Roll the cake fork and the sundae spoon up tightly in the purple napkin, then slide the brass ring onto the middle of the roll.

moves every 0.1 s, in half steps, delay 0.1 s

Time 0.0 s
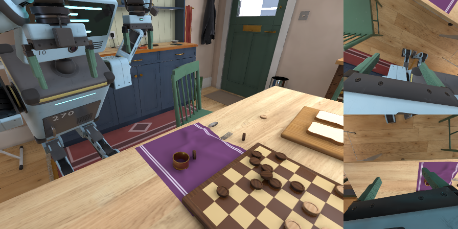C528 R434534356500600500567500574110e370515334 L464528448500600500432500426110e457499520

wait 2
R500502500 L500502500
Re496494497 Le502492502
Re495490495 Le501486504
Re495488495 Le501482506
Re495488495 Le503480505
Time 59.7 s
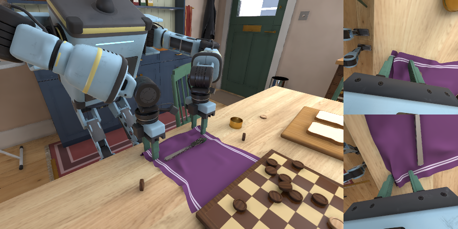C528 R480597358501600499559499419038e415504343 L525596393501600499559499419037e542533468

R506504489502500500496 L508504489502500500496
R507504487502500502500 L508504489
R508504487502500502496 L508504489502500500496
R508504489 L508504489
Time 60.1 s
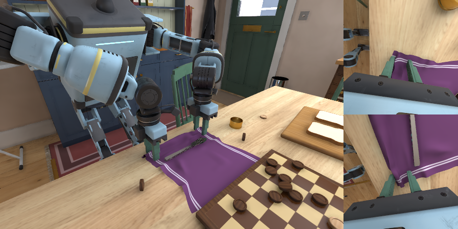C528 R482597356500600500559500419030e416506343 L526596391500600500559500419030e541533466

R506504491500500500496 L508504491500500500496
Re507498503
R502504498500500500496 L502504498500500500496
hold
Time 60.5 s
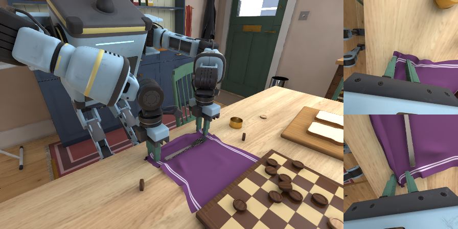C528 R483597354500600500559500419022e417505343 L527596390500600500559500419021e541533465

R500504500500500500496 L500504500500500500496
hold
R500504500500500500496 L500504500502500500496
hold
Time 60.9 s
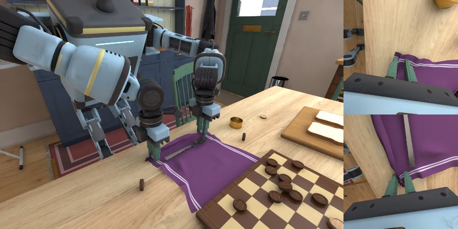C528 R483597354500600500559500419014e417505343 L527596390500600500559500419014e541533465

R498504500502500500496 L500504500500500500496
hold
R498504500500500500497 L500504502500500500497
L500504502502500500500
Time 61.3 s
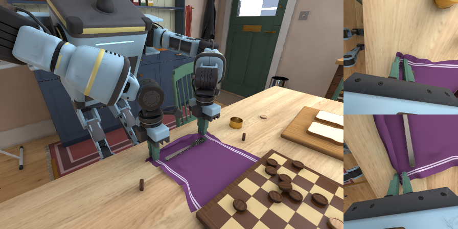C528 R483597354500600500559500419005e417505343 L527596389500600499559499419003e541533465

R498504500500500500497 L500504502502500500497
hold
hold
R495502503 L497500506
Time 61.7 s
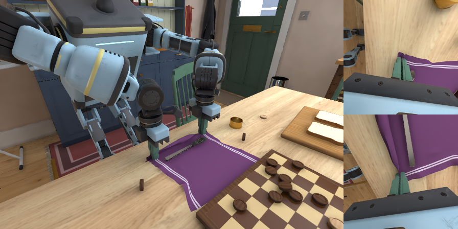C528 R483597354501600500559499419002e417505343 L527596390500600500559500419002e541533465

R490498508 L494498511
R483492517500500502506 L488492520500500500506
R477486526 L482486529
R473488536 L475488538e515488527
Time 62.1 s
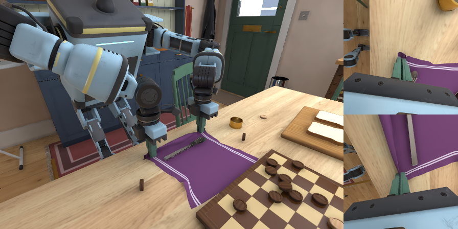C528 R479595359500600499559499419002e415503343 L524594394501600500559499419002e543533468

R468494541502500500500 L470494543
R466498542 L469498545
R467500545 L469500545
R467500545 L467500545
